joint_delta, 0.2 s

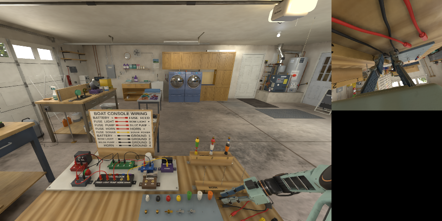R joints 62 58 22 88 26 69 42, 456 -184 22, 17 77 -61, -98 22 0, 24. Torso joints 325. Base. Camera 12 136 682, 94 1 -34, 1 -100 0

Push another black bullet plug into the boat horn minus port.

R497502499501499492499490 B500500500
